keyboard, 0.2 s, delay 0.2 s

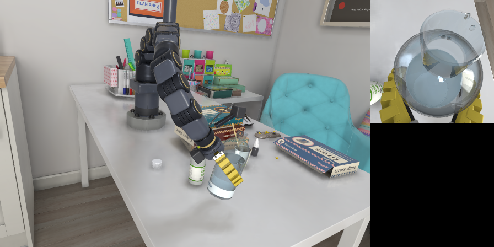R 123 285 493, 62 77 14, 25 -3 -97, 58. Camera 385, 3 35 94, 100 -9 0

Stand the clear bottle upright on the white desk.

> a10 f6 s8 i1 e7 l4 x27
